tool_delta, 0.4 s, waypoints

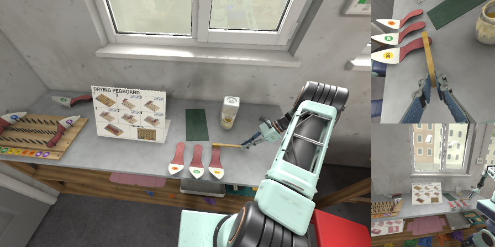R 324 717 462, -67 74 -9, 11 21 97, 13. Base. Head 6 49. Camera 757, 0 75 66, 100 0 0

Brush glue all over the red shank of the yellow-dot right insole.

R503503496490500492496 B500500500 E499500
